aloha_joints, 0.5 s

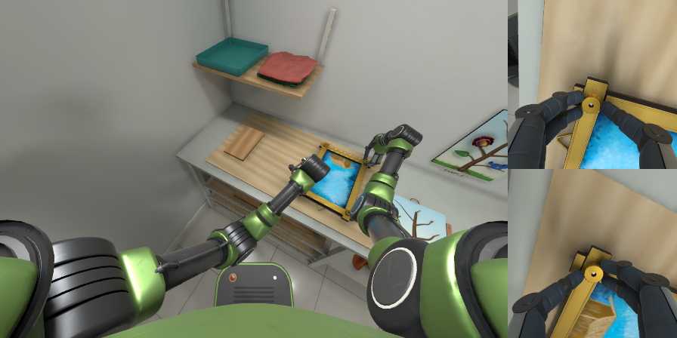R joints 36 39 68 20 -74 148, 634 -578 854, -4 0 -100, -100 6 4, 21, tips 0 -19 145, 12 19 146, -12 18 146. L joints -51 29 86 -17 -81 -155, 480 -222 856, -4 2 -100, 92 -39 -4, 20, tips 0 18 144, 12 -19 146, -12 -19 146. Torso joints 543. Base. Head 0 55. Camera 105 -2 1538, 57 0 -82, 0 -100 0
[-0.886, 0.503, 1.499, -0.295, -1.412, -2.702, 0.16, 0.000, 0.018, 0.144, 0.012, -0.019, 0.146, -0.012, -0.019, 0.146, 0.622, 0.678, 1.191, 0.343, -1.300, 2.584, 0.17, 0.000, -0.019, 0.145, 0.012, 0.019, 0.146, -0.012, 0.018, 0.146, 0.543, 0.000, 0.000, 0.000, 0.002, 0.961]

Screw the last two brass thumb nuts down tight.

[-0.940, 0.664, 1.213, -0.697, -1.895, -1.665, 0.26, 0.000, 0.026, 0.146, 0.012, -0.025, 0.147, -0.012, -0.025, 0.146, 0.666, 0.911, 0.761, 0.663, -1.771, 1.470, 0.24, 0.000, -0.024, 0.145, 0.012, 0.022, 0.146, -0.012, 0.023, 0.146, 0.543, 0.000, 0.000, 0.001, 0.001, 0.960]
